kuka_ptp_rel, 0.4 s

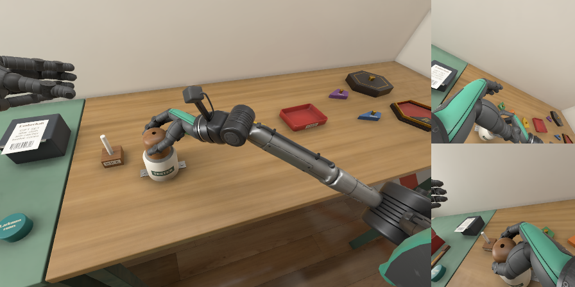R joints 37 41 -42 119 46 -45 73, 498 12 936, -1 82 -57, 100 1 0, 44, tips 16 14 124, 24 70 125, 6 76 125, -10 41 59, -21 40 54. L joints 28 33 1 134 60 -74 86, 477 107 1117, 17 -94 -31, -96 -23 18, 96, tips 15 12 123, 21 -106 124, 4 -106 125, -13 -107 122, -28 -104 102. Torso joints 231. Base. Head -17 39. Camera 142 -25 1282, 65 -23 -73, -29 -96 4

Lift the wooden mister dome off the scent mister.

R: PTP_REL {A1 3.62, A2 0.40, A3 0.46, A4 1.68, A5 1.84, A6 -3.46, A7 2.17}
R: GRIP(27.2)
R: SET_thumb({thumb_x -1.2, thumb_y 0.1, thumb_z -0.2})
R: SET_ring({ring_x 0.0, ring_y 1.4, ring_z -1.6})
R: SET_little({little_x -1.1, little_y 0.7, little_z -2.7})
L: PTP_REL {A1 -0.27, A2 -0.05, A3 -0.06, A4 -0.10, A5 -0.09, A6 0.19, A7 -0.19}
SET_torso({t1 1.2})
